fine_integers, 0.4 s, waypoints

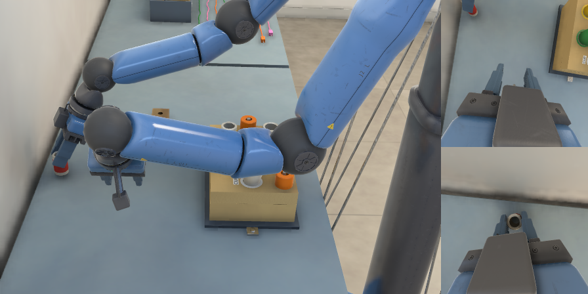R 715 -34 50, 46 13 -88, 27 -96 0, 31. L 540 171 150, 0 -57 -82, -100 0 0, 46. Base. Camera 398 1070 827, -4 -83 -56, -100 2 4
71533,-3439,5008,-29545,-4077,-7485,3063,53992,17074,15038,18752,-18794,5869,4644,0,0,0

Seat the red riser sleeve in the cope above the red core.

57774,-1729,12283,-27994,-8273,-7164,42,53938,17058,15079,18754,-18799,5873,4644,-1,-7,1
